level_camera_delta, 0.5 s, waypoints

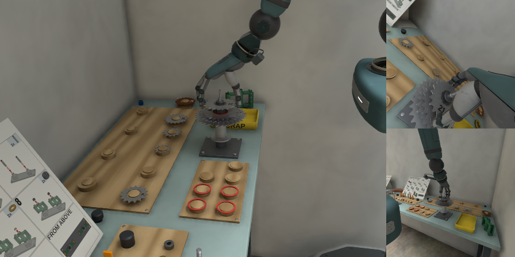R 53 393 965, 0 100 2, -97 0 23, 85, tips 15 -4 125, 24 96 125, 7 96 125. Base. Camera 533, -2 44 90, 100 5 0

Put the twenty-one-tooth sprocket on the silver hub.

R500501499500499501485t500506501i500497501m500498500 B500500500
